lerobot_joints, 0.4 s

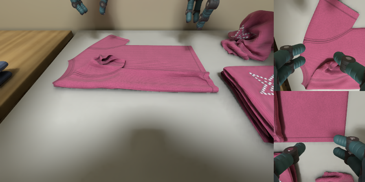R joints 98 46 -92 69 105 -78 42, 559 -173 115, -6 1 -100, 100 -1 -6, 45, tips 0 -31 145, 12 31 146, -12 31 147. L joints 98 30 -85 42 -81 86 -66, 618 140 129, -3 3 -100, -13 -99 -2, 45, tips 0 32 145, 12 -30 147, -12 -31 147. Torso joints 477. Base. Head 0 49. Camera 186 0 227, 66 0 -75, 0 -100 0
{"right_j1.pos": 98.3, "right_j2.pos": 45.8, "right_j3.pos": -92.4, "right_j4.pos": 69.5, "right_j5.pos": 105.2, "right_j6.pos": -77.7, "right_j7.pos": 42.1, "right_grip.pos": 36, "right_thumb_x.pos": 0.0, "right_thumb_y.pos": -31.4, "right_thumb_z.pos": 145.4, "right_index_x.pos": 11.5, "right_index_y.pos": 30.7, "right_index_z.pos": 146.3, "right_middle_x.pos": -11.5, "right_middle_y.pos": 30.5, "right_middle_z.pos": 146.7, "left_j1.pos": 97.8, "left_j2.pos": 29.8, "left_j3.pos": -84.8, "left_j4.pos": 41.7, "left_j5.pos": -80.6, "left_j6.pos": 85.6, "left_j7.pos": -66.1, "left_grip.pos": 36, "left_thumb_x.pos": 0.0, "left_thumb_y.pos": 31.8, "left_thumb_z.pos": 145.3, "left_index_x.pos": 11.5, "left_index_y.pos": -30.5, "left_index_z.pos": 146.7, "left_middle_x.pos": -11.5, "left_middle_y.pos": -30.6, "left_middle_z.pos": 146.7, "t1.pos": 476.9, "forward.pos": 0.0, "left.pos": 0.0, "turn_left.pos": 0.0, "pan.pos": -0.1, "tilt.pos": 48.7}

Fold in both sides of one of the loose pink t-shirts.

{"right_j1.pos": 98.3, "right_j2.pos": 43.8, "right_j3.pos": -91.6, "right_j4.pos": 64.2, "right_j5.pos": 104.6, "right_j6.pos": -77.9, "right_j7.pos": 39.2, "right_grip.pos": 36, "right_thumb_x.pos": 0.0, "right_thumb_y.pos": -31.4, "right_thumb_z.pos": 145.5, "right_index_x.pos": 11.5, "right_index_y.pos": 31.0, "right_index_z.pos": 146.4, "right_middle_x.pos": -11.5, "right_middle_y.pos": 31.2, "right_middle_z.pos": 146.4, "left_j1.pos": 97.5, "left_j2.pos": 31.3, "left_j3.pos": -84.2, "left_j4.pos": 43.8, "left_j5.pos": -81.4, "left_j6.pos": 84.3, "left_j7.pos": -79.3, "left_grip.pos": 36, "left_thumb_x.pos": 0.0, "left_thumb_y.pos": 31.9, "left_thumb_z.pos": 145.3, "left_index_x.pos": 11.5, "left_index_y.pos": -31.2, "left_index_z.pos": 146.5, "left_middle_x.pos": -11.5, "left_middle_y.pos": -30.7, "left_middle_z.pos": 146.6, "t1.pos": 476.9, "forward.pos": 0.0, "left.pos": 0.0, "turn_left.pos": 0.0, "pan.pos": 0.1, "tilt.pos": 48.6}
